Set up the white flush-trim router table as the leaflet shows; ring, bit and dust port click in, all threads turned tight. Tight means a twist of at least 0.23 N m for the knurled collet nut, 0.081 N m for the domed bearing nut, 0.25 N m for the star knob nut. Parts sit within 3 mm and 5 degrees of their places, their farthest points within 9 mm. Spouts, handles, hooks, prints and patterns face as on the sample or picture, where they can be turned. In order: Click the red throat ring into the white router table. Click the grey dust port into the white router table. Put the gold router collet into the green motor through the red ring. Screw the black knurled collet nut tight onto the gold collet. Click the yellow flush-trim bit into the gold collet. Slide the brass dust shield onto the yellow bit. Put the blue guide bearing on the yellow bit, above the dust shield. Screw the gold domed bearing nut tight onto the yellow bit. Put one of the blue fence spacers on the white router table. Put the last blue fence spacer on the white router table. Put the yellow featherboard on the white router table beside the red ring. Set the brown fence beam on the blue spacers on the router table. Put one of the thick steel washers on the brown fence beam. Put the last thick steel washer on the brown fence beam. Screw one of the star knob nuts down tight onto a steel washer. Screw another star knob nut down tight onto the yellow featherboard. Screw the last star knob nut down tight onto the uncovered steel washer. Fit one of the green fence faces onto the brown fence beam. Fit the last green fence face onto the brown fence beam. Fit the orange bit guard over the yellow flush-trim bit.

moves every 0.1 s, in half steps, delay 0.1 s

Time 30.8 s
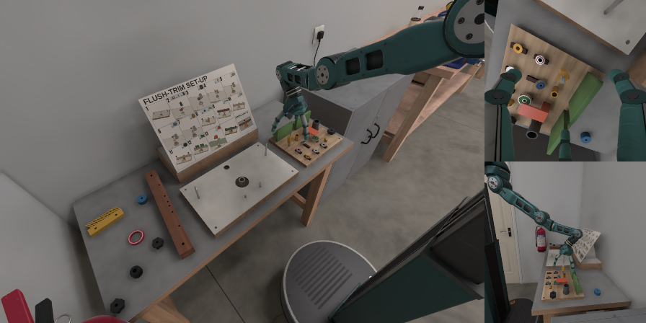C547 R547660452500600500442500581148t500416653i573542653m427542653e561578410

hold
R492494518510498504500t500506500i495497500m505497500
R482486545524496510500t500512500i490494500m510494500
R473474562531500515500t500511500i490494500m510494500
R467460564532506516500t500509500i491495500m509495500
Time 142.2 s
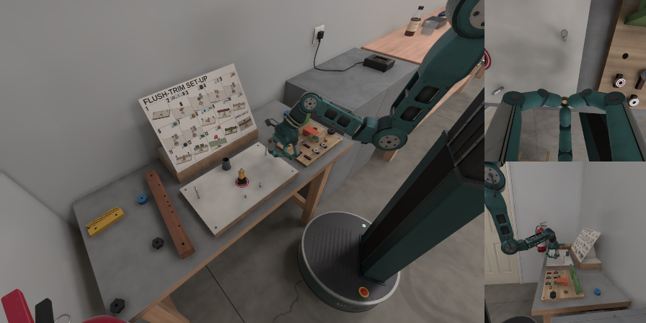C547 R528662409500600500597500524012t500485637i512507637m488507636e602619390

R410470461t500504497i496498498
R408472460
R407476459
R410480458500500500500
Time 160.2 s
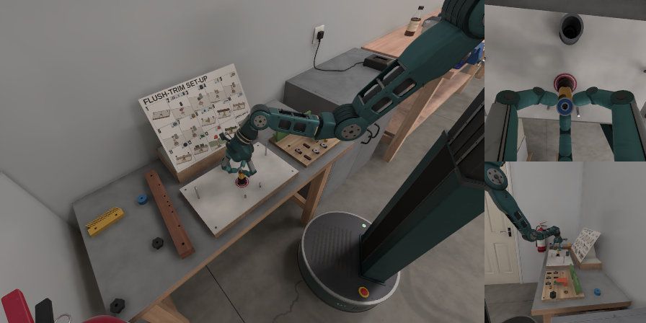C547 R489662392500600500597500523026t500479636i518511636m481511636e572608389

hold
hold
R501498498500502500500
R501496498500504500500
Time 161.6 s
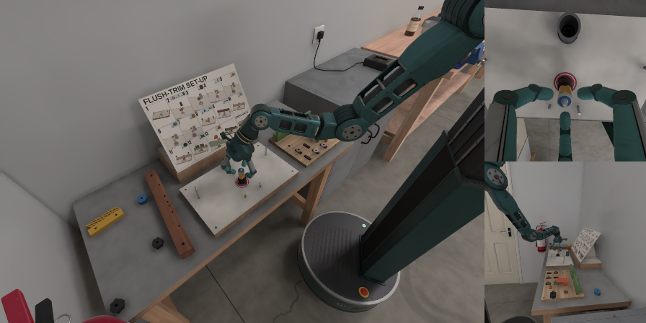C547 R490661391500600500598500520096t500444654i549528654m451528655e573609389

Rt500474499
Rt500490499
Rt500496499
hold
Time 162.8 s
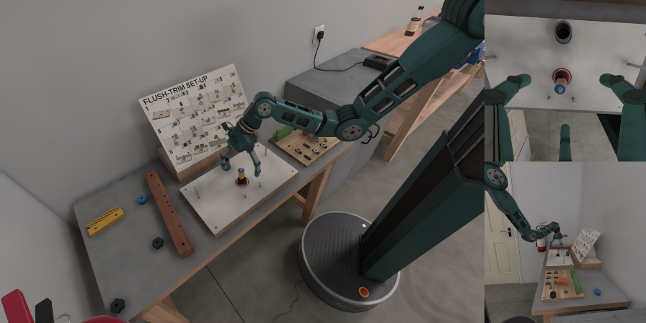C547 R496649395499600500598501521115t500433653i556532653m444532653e577611390

R576492546500496497500t500506500i490494500m510494500
R580498548500496500500t500507500i490494500m510494500
R581504547500496500500t500508500i490494500m510494500
R581510547500496497500t500508500i490494500m510494500
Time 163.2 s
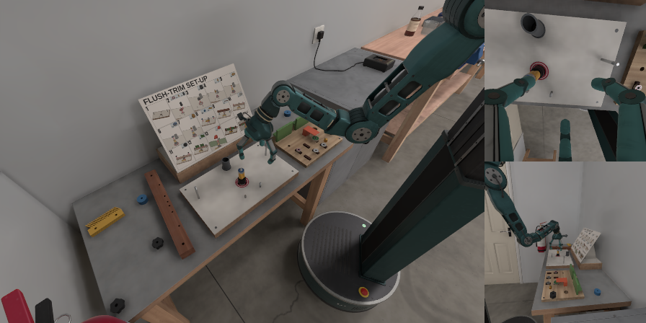C547 R510649404499600500597501523094t500440653i545526653m454526653e589616393

R580512548500496497500t500508500i490494500m510494500
R580514548501496498500t500508500i489494500m511494500
R580514548500496500500t500511500i489494500m511494500
R580514548500496500500t500512500i489494500m511494500
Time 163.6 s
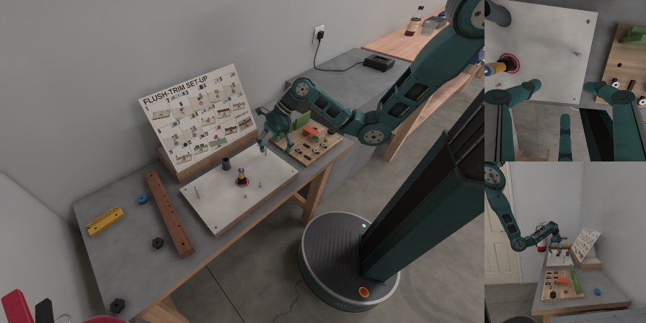C547 R528651414499600500596501526068t500450653i533519653m467519653e602619392

R580516548501496498500t500512500i489494500m511494500
R580516548501496498500t500512500i490494500m510494500
R580516548t500512500i495497500m505497500
R580516548500496497500t500512500i496498500m504498500
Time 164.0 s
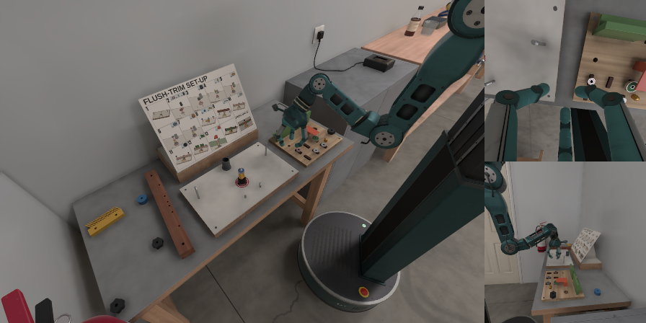C547 R547655426499600500596501529036t500468653i520512653m480512653e611620390

R580516548500496497500t500506500i498499499m502499499
R580516548501496498500t500503498i493496497m507496497
R580518548501496498500t500502500i499499500m501499500
R580518548501496498500t500501500i499500500m501500500
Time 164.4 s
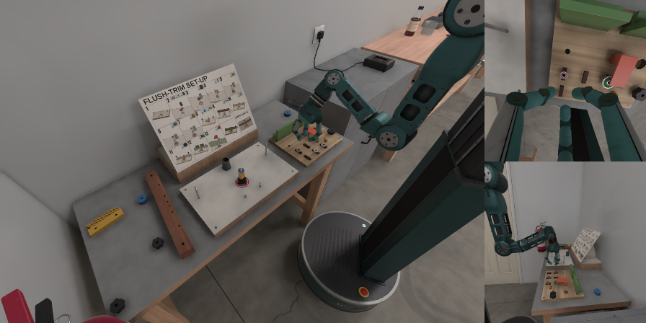C547 R562658434499600500595501532025t500475652i516509651m484509651e614621388

R578518547500496500500t500504500i497498499m503498499
R576522546498496499500t500501500i501501500m499501500
R572524545i499500500m501500500
R564528538501498498500t500503499i497498499m503498499
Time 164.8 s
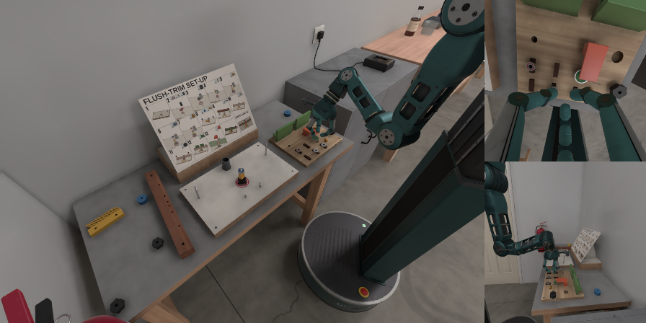C547 R580663445499600499594501535023t500477652i516509652m484509652e615621390

R554532532501498498500t500499500i501501500m499501500
R536532522t500503499i498499499m502499499
R518528513501498498500t500501501i504502501m496502501
R507518504
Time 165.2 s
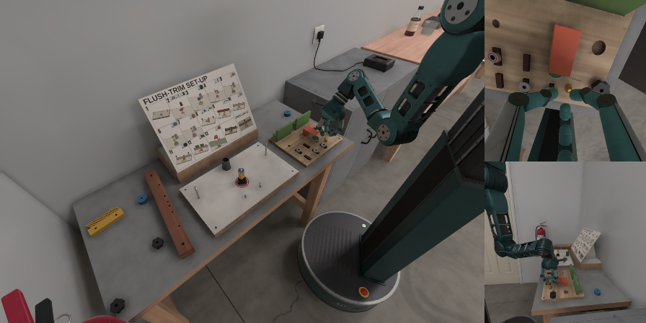C547 R588669451499600500593501536021t500479652i515509651m485509651e615620392

hold
R500500500
hold
R500500500
R500508500500494500500
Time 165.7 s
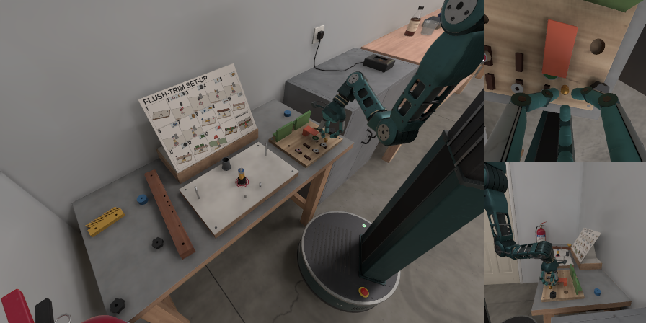C547 R588670451500600500593500536025t500479653i518510652m482510652e615620392

R498516499500488500500
R498524499498488499500
R500528500498490499500
R499526502
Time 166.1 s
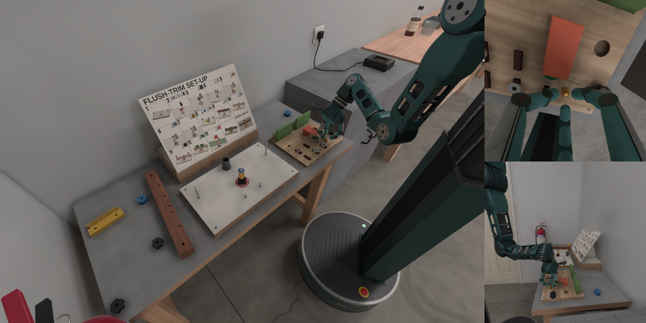C547 R588675450500600499590500543025t500479653i518510652m482510652e615620393

R500522500
hold
R501504498
hold
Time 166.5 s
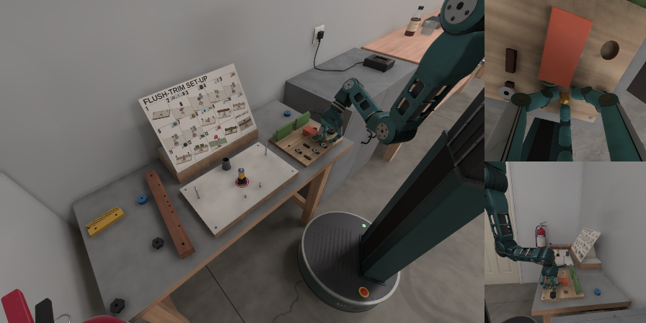C547 R588677451500600500590500544025t500479653i518510652m482510652e615620393

Rt500505500i497498501m503498501
hold
Rt500505500i496498500m504498500
Rt500505500i495497500m505497500
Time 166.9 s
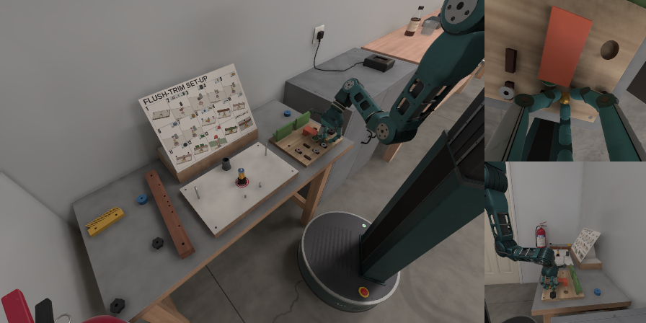C547 R588677451500600500590500544018t500484653i515509653m485509653e615620393

Rt500505500i495497500m505497500
Rt500501499i499499499m501499499
Rt500505497i494497496m507496496
Rt500509495i489494493m511493493
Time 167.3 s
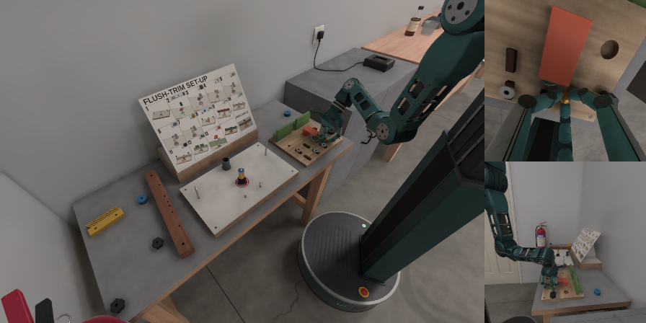C547 R588677450500600499590500544014t500486652i513508652m486508653e615620393

Rt500511495i486492492m515492492
Rt500511495
hold
hold
R500484500
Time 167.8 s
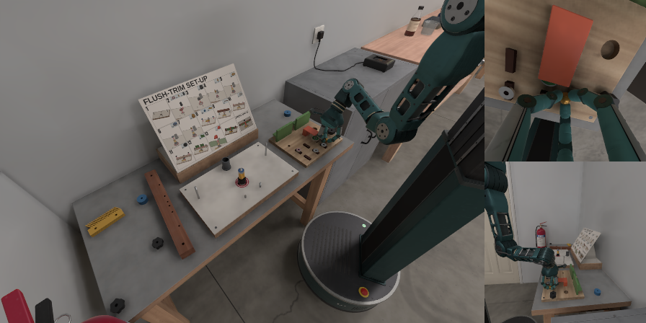C547 R588678450500600499590500544012t500486652i513507652m487507652e615620393

R496466499
R481448492503494500500
R461440481503488500500
R438448469502480501500
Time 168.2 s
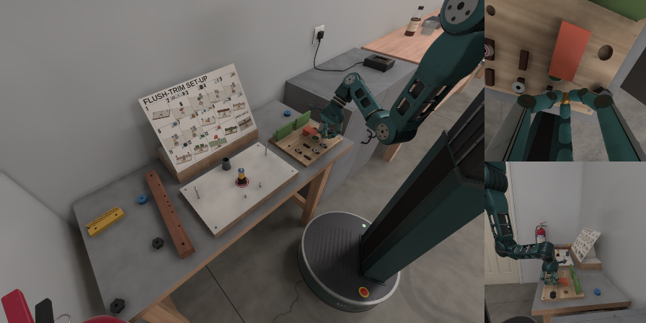C547 R584668449500600501588499548012t500487652i513507652m487507652e615620393

R418462460500474503500
R412474452500470503500
R413480448499470502500
R411482447499468502500
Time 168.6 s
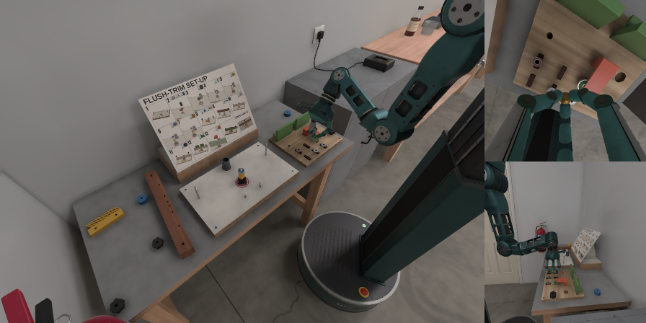C547 R565661438499600501575500567012t500487652i513507652m487507652e612620394

R411482447499466502500
R410484446499466502500
R408486444500466500500
R408484444500464500500
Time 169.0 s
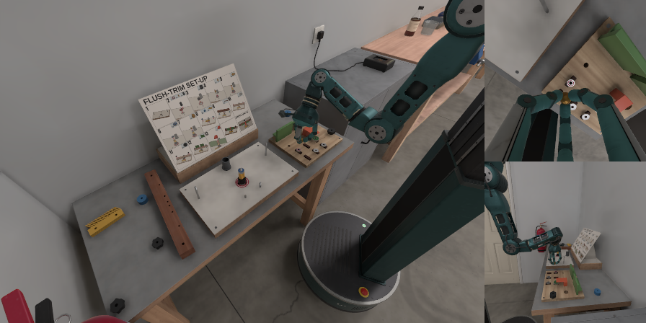C547 R548658427499600501558499581012t500487652i513507652m487507652e604619397

R408484444499464502500
R407484446497466500500
R407484446497466500500
R410484446499466502500
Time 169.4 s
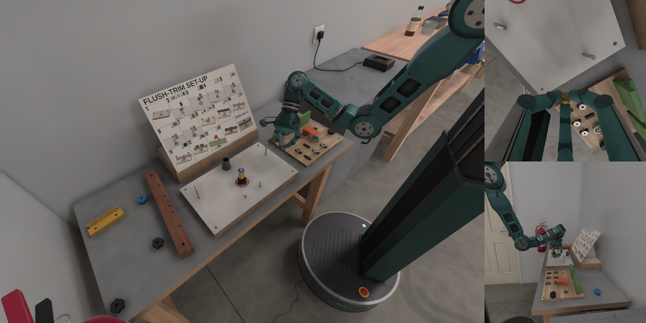C547 R526654414500600500532500595012t500486652i513507652m487507652e590615400

R411484444499466502500
R413484445500464500500
R414484447500464500500
R411484447500466500500
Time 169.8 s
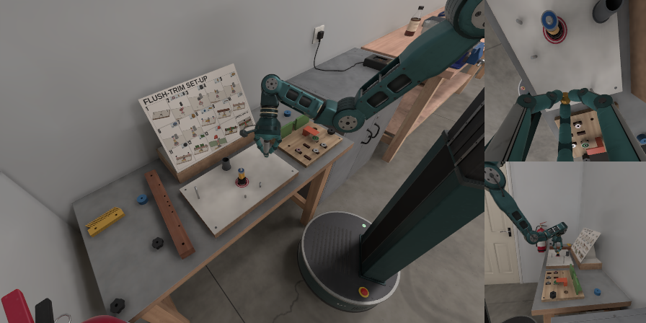C547 R510651404500600501510499599012t500486652i513507652m487507652e573607400

R410486448499468502500
R418488452499470502500t500511494i488492493m513492492
R428492458499472502500
R453506471500482500500
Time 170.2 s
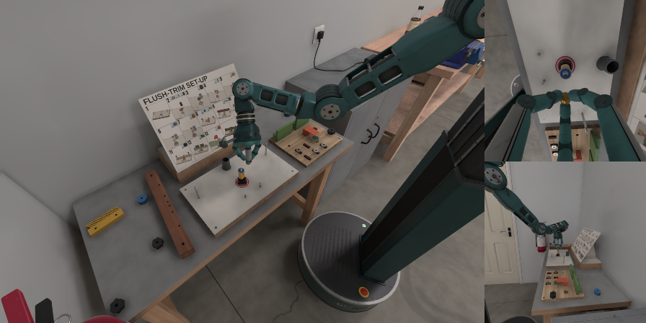C547 R492649394500600500488500599012t500487652i513507652m487507652e555593398

R479516485500492500500
R494514495
hold
R502502501
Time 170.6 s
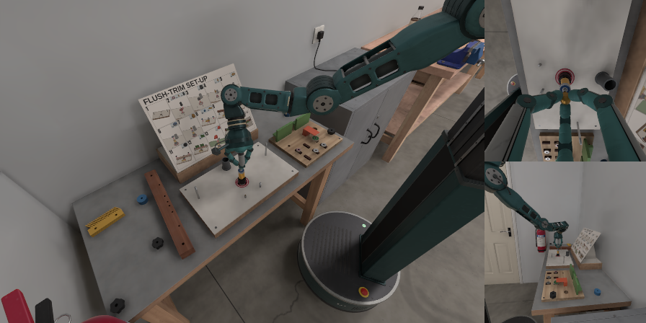C547 R489651392500600500484500599012t500487652i513507652m487507652e551589397

hold
hold
Ri488492493m512492493
R500504500i488492493m512492493
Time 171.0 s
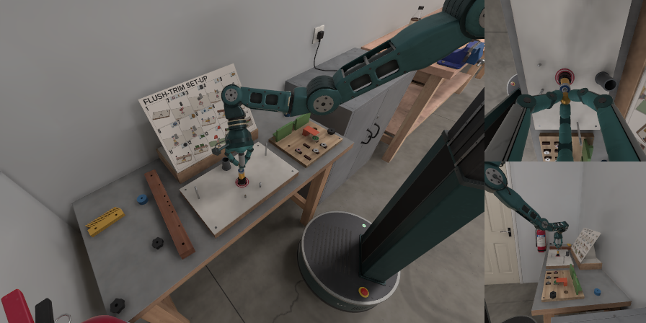C547 R489652392500600500484500599012t500487652i513507652m487507652e551589397

R500512497i488492493m512492493
R500516497i488492493m512492493
R500516497i488491493m512492493
R498512499i488491493m512492493
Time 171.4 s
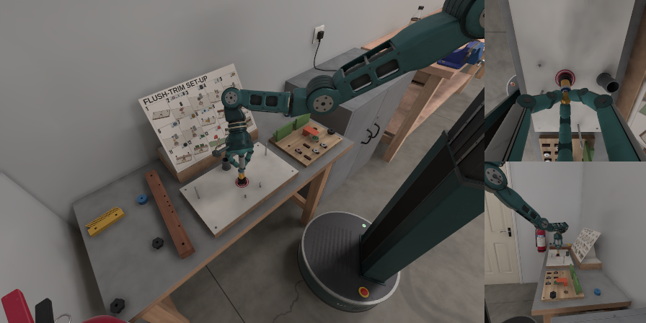C547 R489655391500600500484500599012t500487652i513507652m487507652e551589397

R500512500i488491493m512492493
R500508500i488491493m513492493
R500504500i488491493m513491492
Ri488492493m513491492
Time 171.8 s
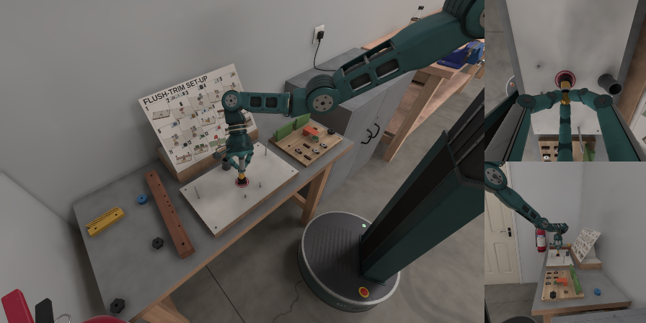C547 R489656392500600500484500599012t500487652i513507652m487507652e551589397

Ri488491493m513491492
Ri488491493m513492493
R500502500500522500500t500513493i485490491m516490490
R500504500500562500500i485489491m516489490
R497504500500594500500t500514493i485489491m516489490
R498502499499606502500i485489491m516489490
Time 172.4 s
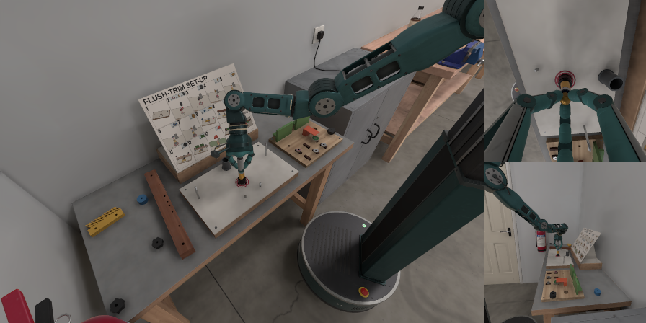C547 R489656392501600501522499598012t500487652i512507652m487507652e557596396

R500502500499608502500i485490491m516489490
R498504499500608500500i485489491m516489490
R497504500500606500500i485489490m516489490
R499502502502608501500i485489490m516489490
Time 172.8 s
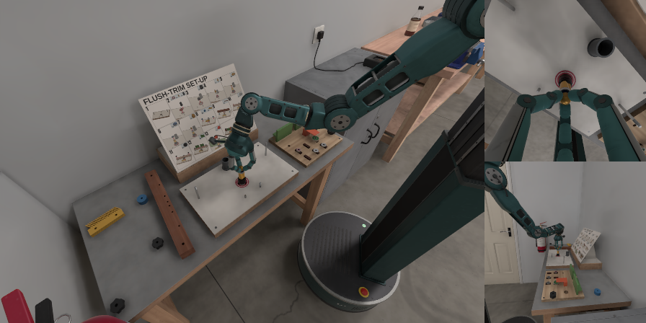C547 R489656392501600500584499555012t500487652i512507652m487507652e568606392

R500502500502586501500t500507497i492494496m509494496
R498502499502544501500t500501500i500500501m500500501
R500502500t500499500i501500500m499500500
Rt500498499i501501499m499501499
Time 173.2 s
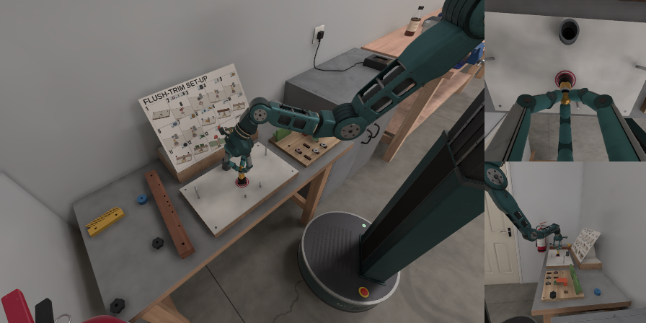C547 R489656392500600500598500519015t500486653i514508653m486508653e571608389

R500504500500474500500t500498499i501501499m499501499
R500502500500430500500t500498500i502501500m498501500
R499500502500398500500t500497500i503502500m497502500
R499498502500386500500m498501500
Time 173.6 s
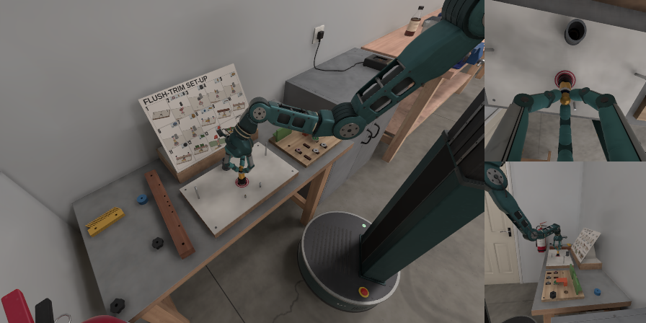C547 R489657392500600501582499557020t500483652i516509652m484509652e569606392

R499498502497384500500i501501500
R499498502497386500500t500499500
R497500500500388500500t500503501i497498501m504498501
R497500500500392500500
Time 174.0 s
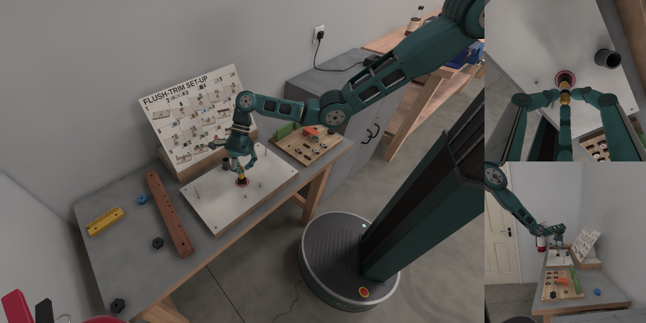C547 R489657392500600501513499599021t500482652i517510652m484510652e556595397

R498498499500410500500t500504500i496498500m504498500
R500500500500450500500t500500499i495497500m506497500
R500502500500500500500i495497500m501499499
R500502500500556500500t500501500i499499500m502499499
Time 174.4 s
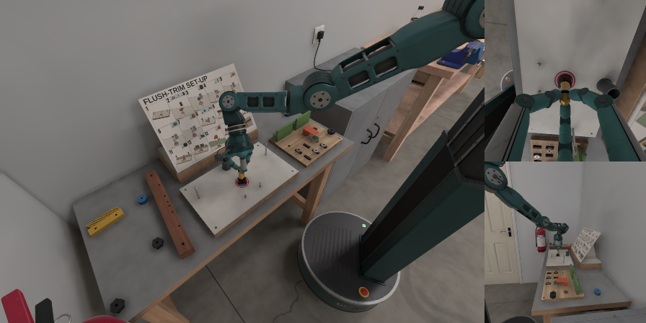C547 R489656392500600500473500596015t500483652i513507653m486508654e548586397

R502502501500594500500t500506498i494496496m508495495
R503502500500610500500t500511496i488493492m515491492
R501502498499614502500t500515493i483490488m520489488
R500502497499616502500
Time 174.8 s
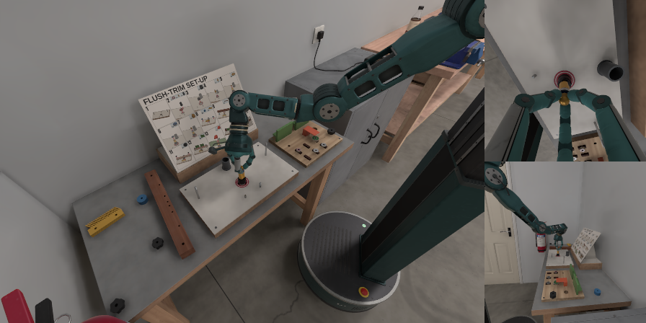C547 R489657392501600500547499588012t500485652i511506652m488507653e562600395

R500502497500616500500i484491490m518490489
R500502497502616501500
R498502496502600501500t500509496i490494494m512493494
R497498497502558501500t500502499i497499499m503498499
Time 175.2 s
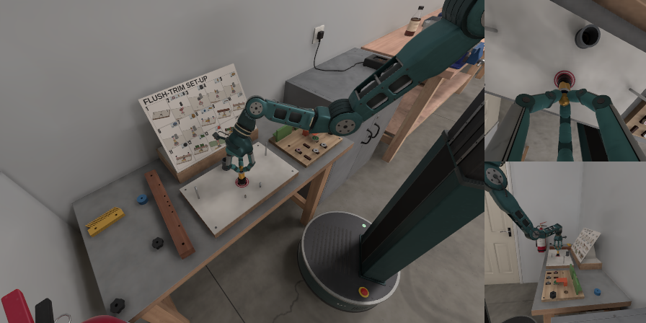C547 R490657392501600500594500535011t500485652i511506652m488507652e571608390

R497496497502520501500t500499500i501500500m499500500
Rt500498500m499501500
R498498499500486500500t500498500i501500499m499501499
R500500500500444500500t500497500i501501499m498501499
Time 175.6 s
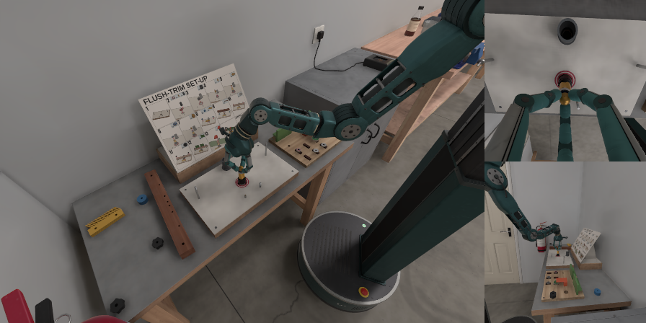C547 R489656392500600500597500522017t500483652i514508653m486508653e572608389

R499500502500406500500i502501499
R497500503500388500500m498501500
R499500502500386500500
R499500502500384500500i501501500m498501500
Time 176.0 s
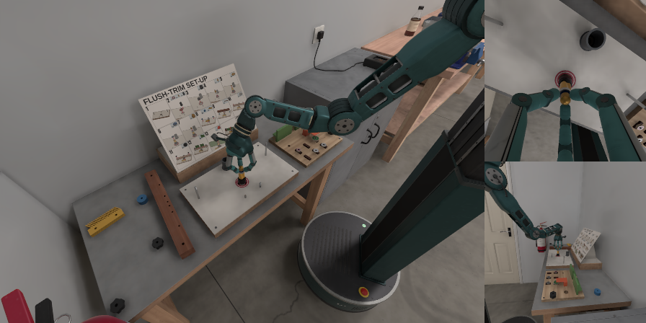C547 R489657392500600500565499576021t500481652i515509652m484509652e564602394

R497498500500388500500t500504500i498499501m503498500
R498498499499392502500t500505500i497498501m504498500
R498500499497402500500t500505500
R500500500498436499500t500499500i495497500
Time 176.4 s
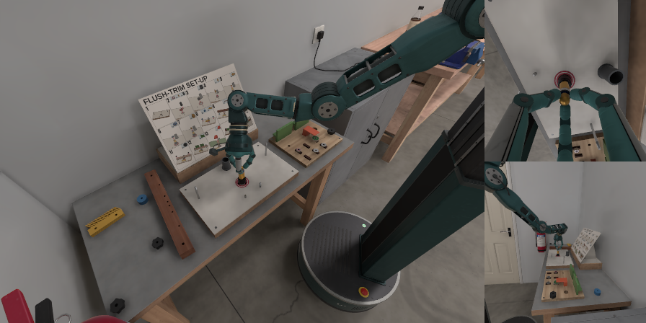C547 R489657392500600500483500598016t500484653i514508653m485508653e550588397

R500500500500482500500t500499500i495497500m500500499
R500502500500540500500t500502499i498499499m502499499
R502504501500584500500t500508497i492496495m509495496
R503502500500608500500t500513495i487492491m516491492
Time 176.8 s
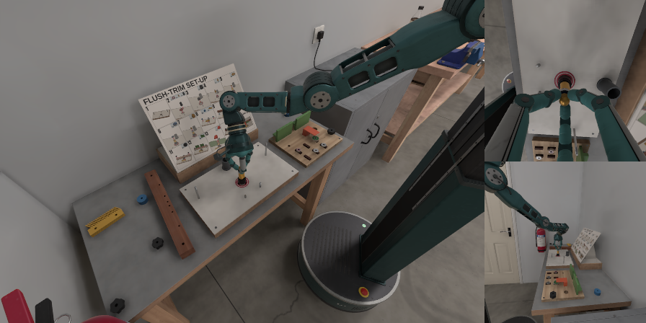C547 R489657392500600500501500600014t500484652i511506653m485508653e554592397

R503502500500614500500t500515493i483490489m519489489
R503502500500616500500i483490489
R501502498500616500500
R501504498500616500500
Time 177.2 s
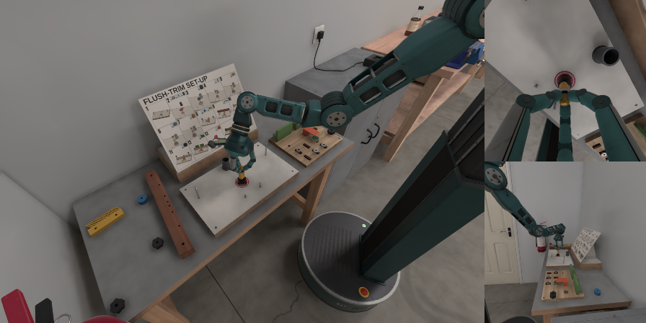C547 R489657392501600500567500574012t500486652i511506652m487508652e567604393

R501504498502612501500
R500502497500574503500
R500502497500530503500
hold
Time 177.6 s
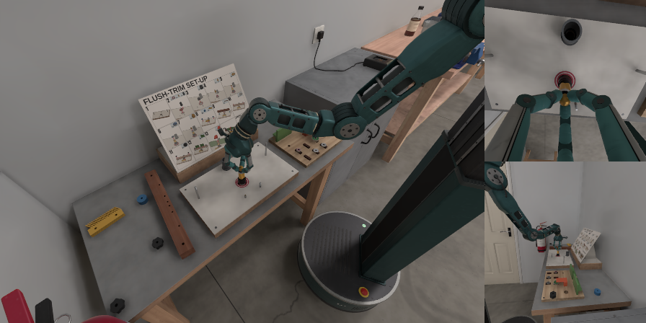C547 R489657392500600500598500520012t500486652i511506652m487508652e572608389

hold
R500500497t500511495i487492492m515492492
R500498497t500504498i495497497m506497497
Rt500499500i501500500m499500500
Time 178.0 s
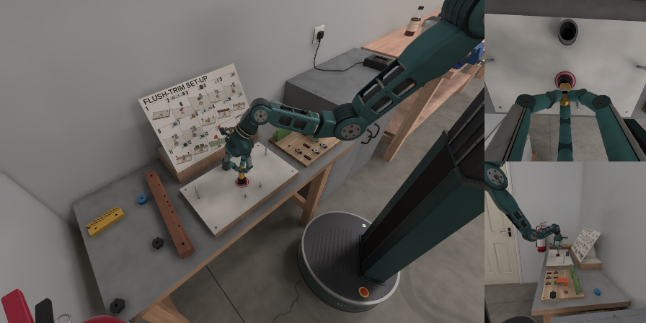C547 R489657392500600500598500519013t500486652i511507652m486508652e572608389

R498498499501494498500t500499500
R500498500501454498500t500498500i501500500m498501500
R500500500500412500500t500498500i501501500m498501500
R499500502499390502500t500496500i502501499m497502500
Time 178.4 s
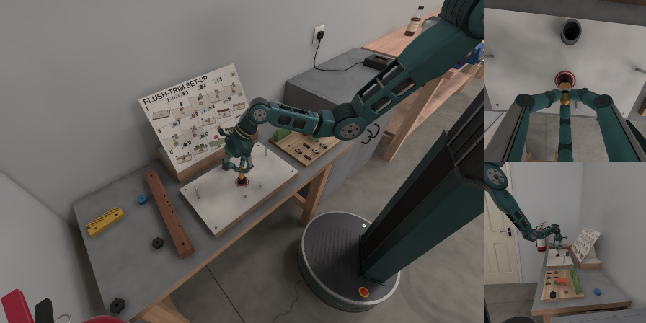C547 R489656392500600501591499540017t500483653i514508653m485509653e569606391

R499500502498386499500t500497500i502501499m498501500
R497498500500386500500
R497498500499386502500t500504500i498499500m503498500
R500500500497390500500t500505500i496498500m505497500
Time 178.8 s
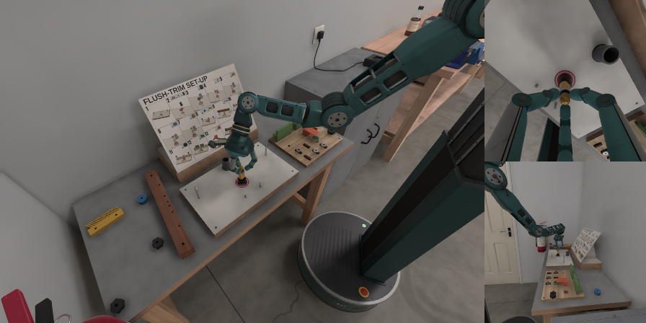C547 R489657392500600501523499597021t500481653i515509652m483510653e558597396

R499500502498396499500t500505500
R500498500500430500500t500503500i496498500m505497500
R500500500t500500499i496498500m501499499
R500502500500530500500t500506497i495497497m507496496
